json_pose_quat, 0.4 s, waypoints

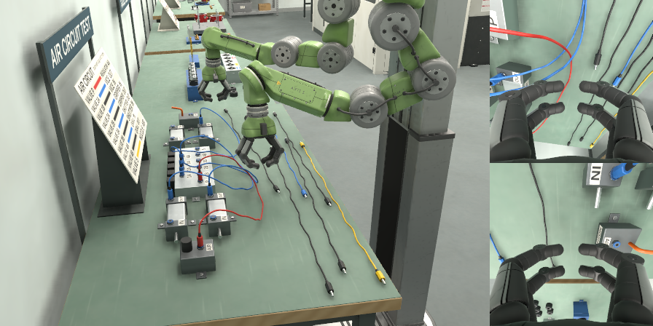R 475 -515 106, 2 -13 -99, 100 2 1, 19, tips 19 -18 130, 18 18 131, -18 18 131, -18 -18 131. L 406 123 106, 0 14 -99, -98 -18 -2, 19, tips 19 18 131, 18 -18 131, -18 -17 131, -18 17 131. Base. Camera 613 1318 709, -12 -89 -44, -99 15 -4
{"right": {"position": [0.475, -0.515, 0.106], "rotation": [0.051, 0.698, 0.713, -0.040], "gripper": 0.019, "thumb": [0.019, -0.018, 0.130], "index": [0.018, 0.018, 0.131], "middle": [-0.018, 0.018, 0.131], "ring": [-0.018, -0.018, 0.131]}, "left": {"position": [0.406, 0.123, 0.106], "rotation": [0.055, -0.767, 0.638, 0.046], "gripper": 0.019, "thumb": [0.019, 0.018, 0.131], "index": [0.018, -0.018, 0.131], "middle": [-0.018, -0.017, 0.131], "ring": [-0.018, 0.017, 0.131]}, "base": [0.000, 0.000, 0.000]}

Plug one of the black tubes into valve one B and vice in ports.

{"right": {"position": [0.446, -0.592, 0.075], "rotation": [0.096, 0.690, 0.712, -0.090], "thumb": [0.019, -0.017, 0.130]}, "left": {"position": [0.372, 0.108, 0.073], "rotation": [0.094, -0.753, 0.643, 0.104], "gripper": 0.020, "thumb": [0.018, 0.017, 0.130]}}
